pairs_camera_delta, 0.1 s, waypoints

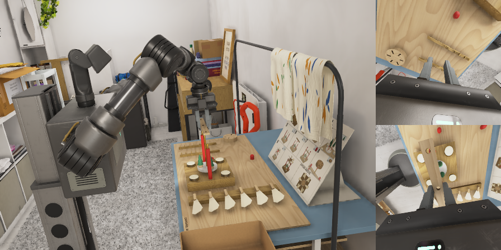R 61 -4 1276, 11 94 32, 99 -13 4, 23. L 88 11 1570, 11 94 32, -93 21 -29, 28. Base. Camera 1407, -11 -94 -32

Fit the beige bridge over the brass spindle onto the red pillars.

R: position x=+1 y=+11 z=+3 rotation rx=+0.0 ry=+0.0 rz=+0.5 grip=-10 | L: position x=+0 y=+0 z=+0 | base forward=+0 left=+0 turn_left=+0.0
